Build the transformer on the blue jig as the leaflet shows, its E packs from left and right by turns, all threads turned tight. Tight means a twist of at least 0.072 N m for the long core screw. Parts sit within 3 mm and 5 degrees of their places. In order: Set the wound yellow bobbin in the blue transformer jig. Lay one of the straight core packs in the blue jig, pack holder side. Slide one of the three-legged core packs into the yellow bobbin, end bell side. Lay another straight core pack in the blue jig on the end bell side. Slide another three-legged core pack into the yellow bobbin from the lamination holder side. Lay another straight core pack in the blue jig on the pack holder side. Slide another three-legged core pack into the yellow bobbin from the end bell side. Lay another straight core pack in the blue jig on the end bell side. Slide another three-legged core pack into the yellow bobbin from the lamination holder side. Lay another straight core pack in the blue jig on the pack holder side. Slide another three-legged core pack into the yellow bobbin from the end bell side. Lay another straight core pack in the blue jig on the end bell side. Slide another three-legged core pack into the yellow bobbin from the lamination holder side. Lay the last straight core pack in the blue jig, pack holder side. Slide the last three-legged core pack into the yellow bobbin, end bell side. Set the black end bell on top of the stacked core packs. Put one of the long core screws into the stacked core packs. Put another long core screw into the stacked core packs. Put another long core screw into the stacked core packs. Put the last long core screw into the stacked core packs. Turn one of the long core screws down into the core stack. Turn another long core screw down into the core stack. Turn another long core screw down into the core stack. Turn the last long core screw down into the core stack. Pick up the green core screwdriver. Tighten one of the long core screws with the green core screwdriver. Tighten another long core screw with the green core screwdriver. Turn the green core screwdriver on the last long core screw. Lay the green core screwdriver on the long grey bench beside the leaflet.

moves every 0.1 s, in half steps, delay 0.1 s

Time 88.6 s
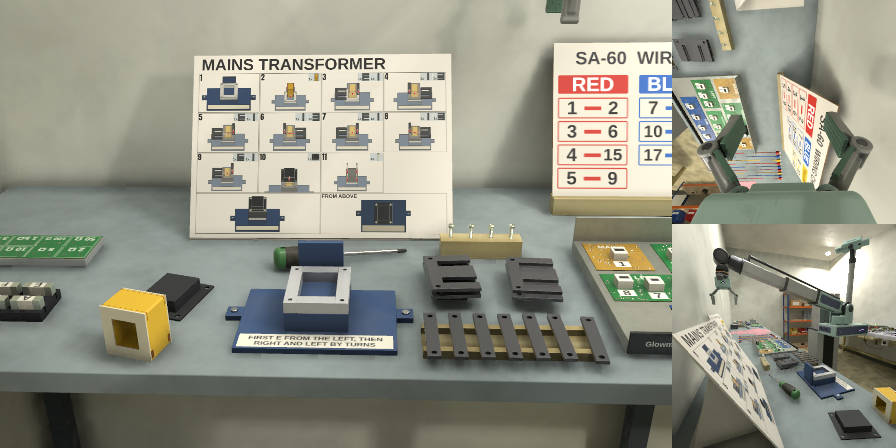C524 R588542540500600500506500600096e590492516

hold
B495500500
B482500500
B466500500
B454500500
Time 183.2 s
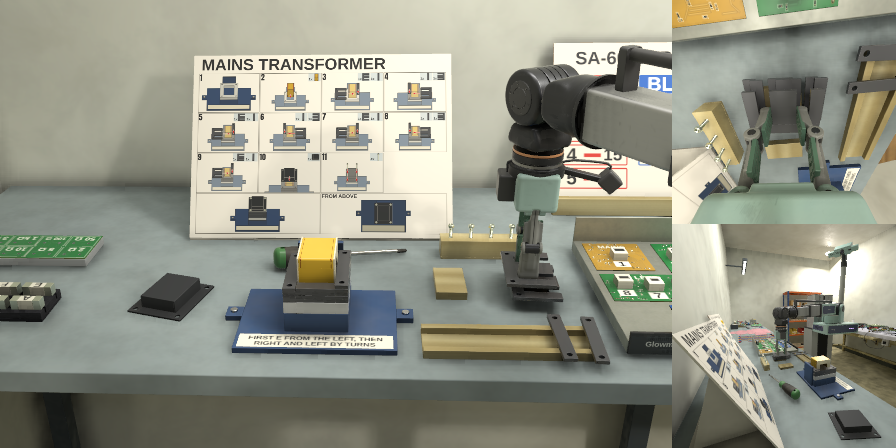C524 R562610470500600500488500401031e574553447

R369434481
R352428476500496500500
R343428476
R342432475500496500500
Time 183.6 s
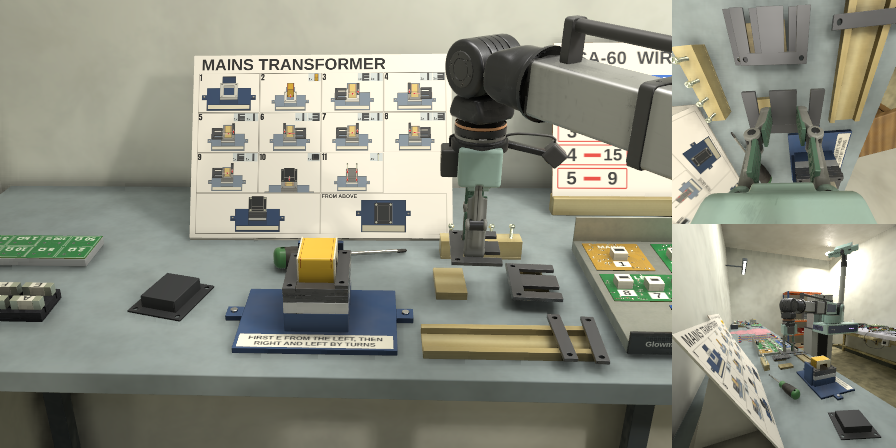C524 R541600467500600500489500401031e557545446

R341440476
R341448476500496500500
R341462476
R342472475
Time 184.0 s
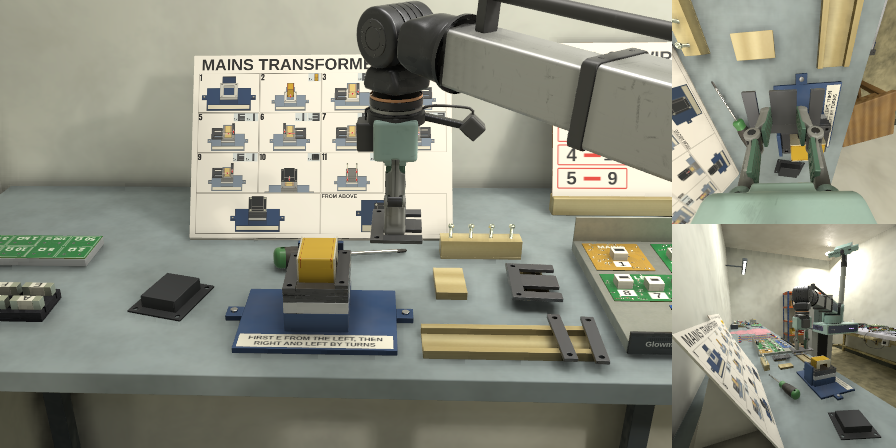C524 R515590463501600500491500400031e533536443

R342484475501496502500
R345496476
R363514479
R387534482498498501500
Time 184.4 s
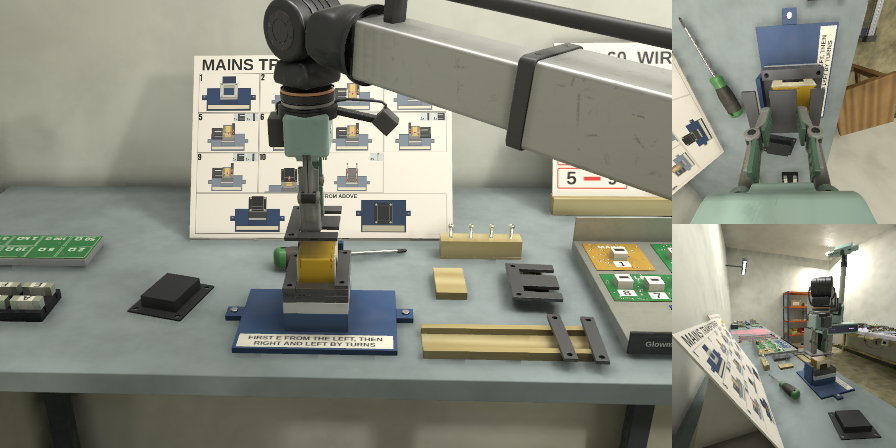C524 R486588458500600501493501400031e504533440

R425552489
R457564492
R482560496
R495546498
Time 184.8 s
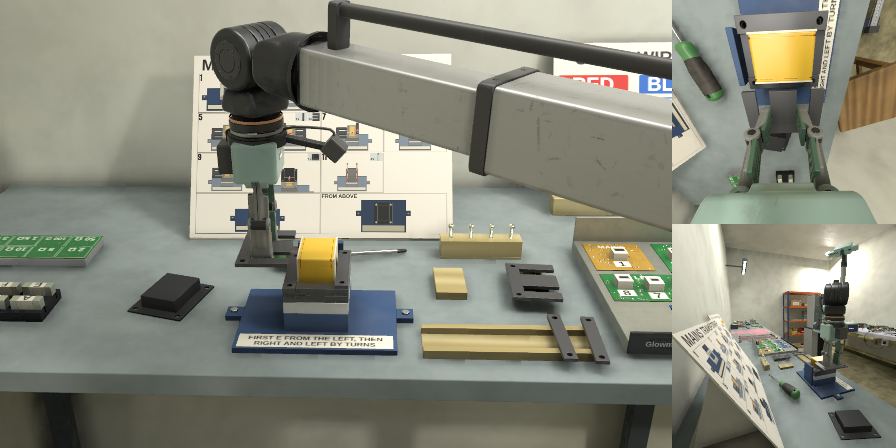C524 R476598457500600500494500400031e494542440

R498526501
R500512500
hold
hold
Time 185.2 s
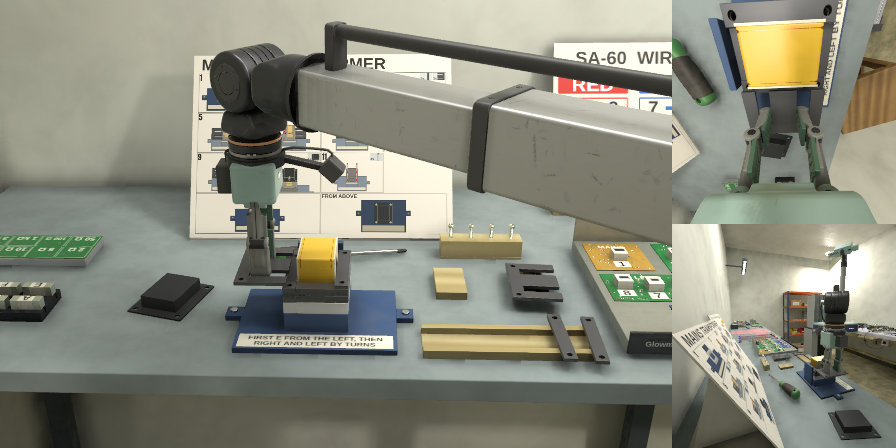C524 R476601457500600500494500400031e494545440

hold
R506500499
R511500499
R518500499
R522500499
R526500497
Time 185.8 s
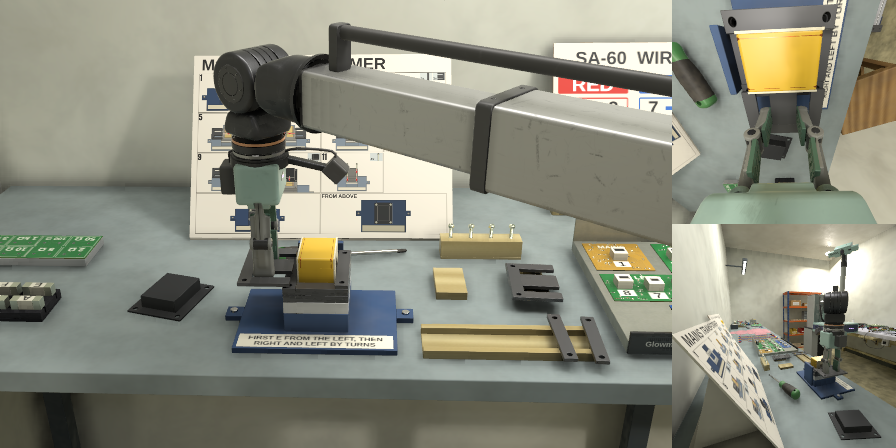C524 R477601456500600500494500400031e496545440

R527498499
R526498497
R522500499
R517500498
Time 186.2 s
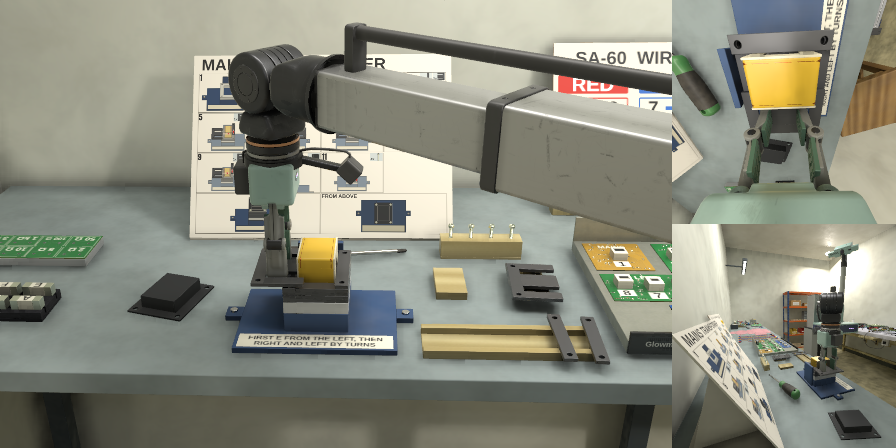C524 R482601456500600500494500400031e500545439

R509502500
R504500500
hold
hold
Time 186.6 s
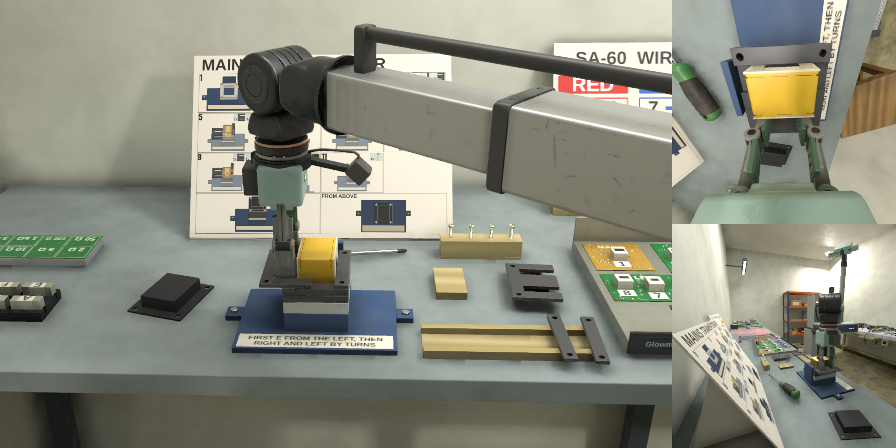C524 R484602456500600500494500400031e502545439

R500500500500500500510
R500500500500500500503
hold
hold
hold
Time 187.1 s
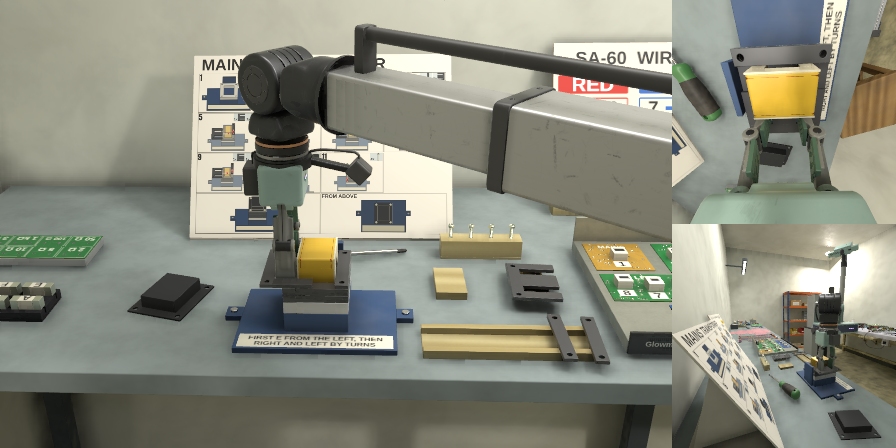C524 R484602456500600500494500400034e502545439

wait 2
R500486500
R497474499
R487468501
R471474502
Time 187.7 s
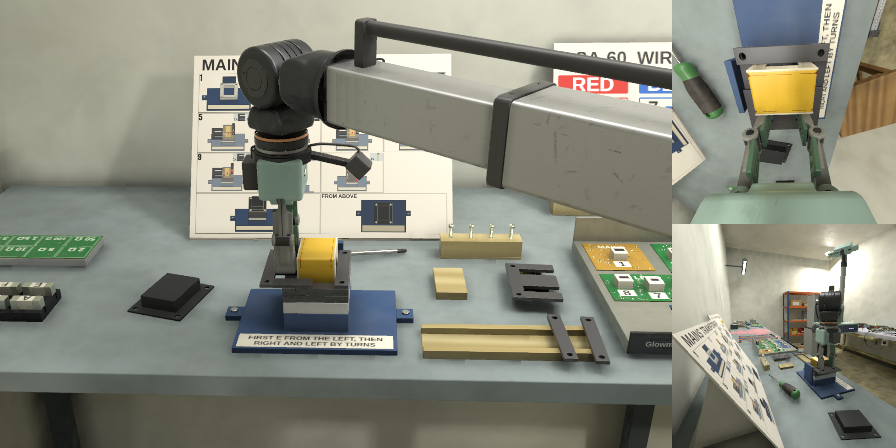C524 R483598456500600500494500400034e501542439

R447488504
R434502504
R443520504
R463534504
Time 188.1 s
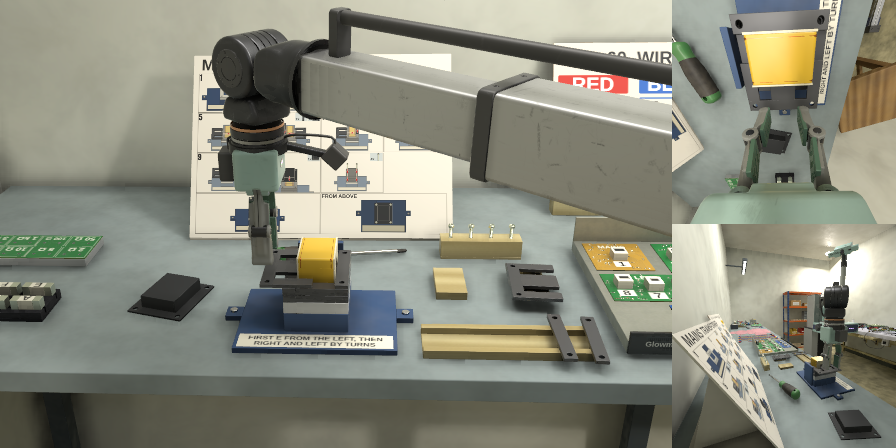C524 R474598457500600500494500400034e493542440

R489532501
R508524498
R523512496
R533506498
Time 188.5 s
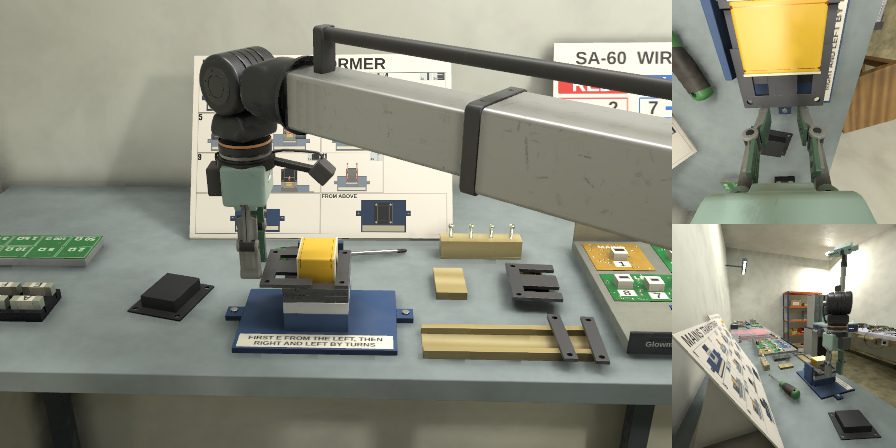C524 R474602457500600500494500400034e492546440

R536502499
R533500498
R524500498
R515500499
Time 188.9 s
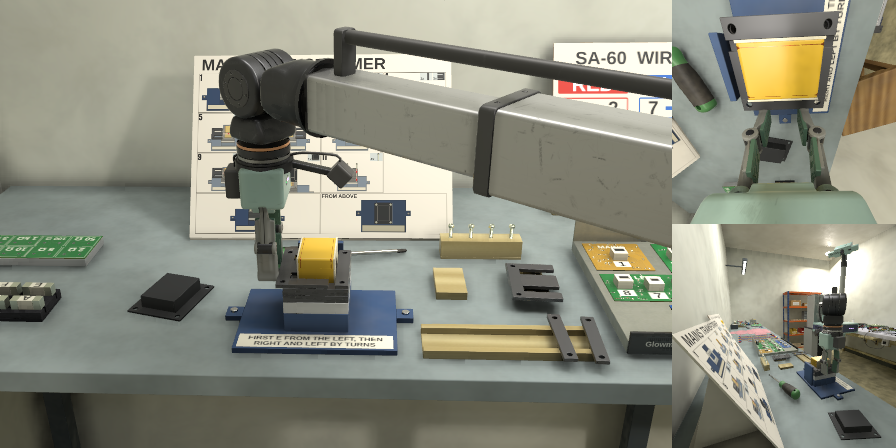C524 R479603456500600500494500400034e497546440

R509500500
hold
hold
hold
